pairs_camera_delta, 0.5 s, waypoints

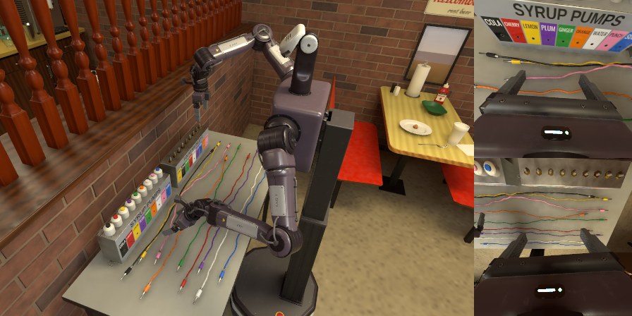R -170 -217 1423, -3 79 62, 20 -60 77, 110. L -274 276 1263, -70 41 58, 31 -56 77, 110. Base. Camera 1878, 5 -80 -60

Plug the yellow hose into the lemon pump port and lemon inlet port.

R: position x=+18 y=+192 z=+38 rotation rx=-3.0 ry=-14.0 rz=+3.8 | L: position x=+0 y=+0 z=+0
